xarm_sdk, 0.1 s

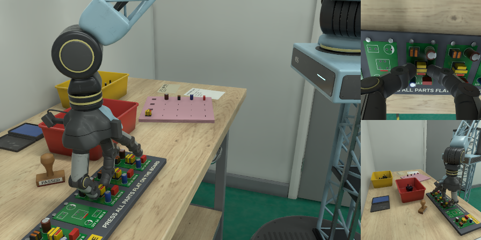R 691 385 43, -2 -3 -100, -31 -95 3, 15, tips 0 -19 175, 30 124 158, 0 19 177, -30 126 155. Camera 508 962 431, 2 -92 -39, -100 -2 0
arm.set_servo_cartesian([691.2, 385.3, 42.9, 178.2, 0.5, -18.0])
arm.set_gripper_position(84)
arm.move_thumb(0.0, -19.4, 174.7)
arm.move_index(30.3, 123.7, 158.0)
arm.move_middle(0.0, 18.9, 177.3)
arm.move_ring(-30.3, 125.7, 155.3)

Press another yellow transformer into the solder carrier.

arm.set_servo_cartesian([691.3, 384.6, 38.6, 178.2, 0.6, -18.0])
arm.set_gripper_position(0)
arm.move_thumb(0.0, 1.3, 165.6)
arm.move_index(30.3, 125.3, 156.1)
arm.move_middle(0.0, -13.9, 160.7)
arm.move_ring(-30.3, 125.8, 155.2)
